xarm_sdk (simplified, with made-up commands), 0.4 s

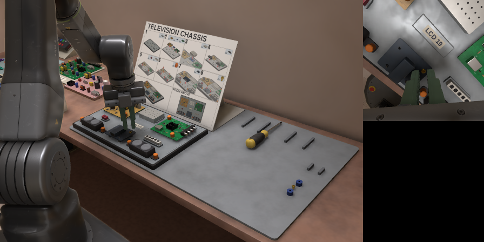R 450 206 766, 0 0 -100, 77 -64 0, 11. Base. Camera -167 -620 1355, 61 61 -50, 68 -73 -7
arm.set_servo_cartesian([449.5, 206.5, 766.0, -179.8, 0.0, 50.4])
arm.set_gripper_position(85)
base.move(0.0, 0.0, 0.0)

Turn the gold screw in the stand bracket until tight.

arm.set_servo_cartesian([449.4, 206.2, 761.0, -179.7, 0.1, 103.3])
base.move(-0.1, 0.1, 0.0)
